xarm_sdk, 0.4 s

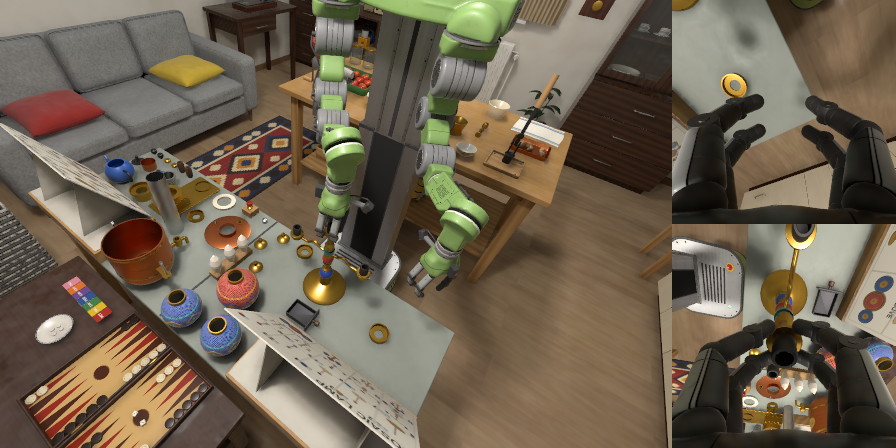R 489 118 272, 0 -1 -100, 97 23 0, 16, tips 19 -15 145, 18 16 145, -18 16 145, -18 -16 145. L 414 390 183, 0 0 -100, -86 52 0, 42, tips 18 29 146, 18 -29 147, -18 -29 147, -18 29 147. Base. Camera 973 398 883, -60 -34 -72, -57 82 10
right.set_servo_cartesian([488.7, 118.3, 271.7, 179.9, 0.8, 103.5])
right.set_gripper_position(106)
right.move_thumb(18.9, -15.4, 145.0)
right.move_index(18.4, 16.4, 145.2)
right.move_middle(-18.4, 16.5, 145.2)
right.move_ring(-18.4, -15.9, 145.0)
left.set_servo_cartesian([413.6, 390.3, 183.0, -179.8, -0.1, -121.2])
left.set_gripper_position(281)
left.move_thumb(18.4, 29.2, 146.3)
left.move_index(18.4, -28.6, 146.5)
left.move_middle(-18.4, -28.6, 146.5)
left.move_ring(-18.4, 28.6, 146.5)
base.move(0.0, 0.0, 0.0)

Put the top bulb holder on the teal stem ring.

right.set_servo_cartesian([487.6, 118.8, 271.1, 180.0, 0.8, 98.5])
right.set_gripper_position(149)
right.move_thumb(18.9, -18.3, 145.2)
right.move_index(18.4, 19.0, 145.5)
right.move_middle(-18.4, 19.2, 145.5)
right.move_ring(-18.4, -18.9, 145.3)
left.set_servo_cartesian([413.5, 390.5, 183.0, -179.8, -0.2, -121.2])
left.set_gripper_position(283)
left.move_thumb(18.4, 29.4, 146.4)
left.move_index(18.4, -28.9, 146.6)
left.move_middle(-18.4, -28.9, 146.6)
left.move_ring(-18.4, 28.9, 146.6)
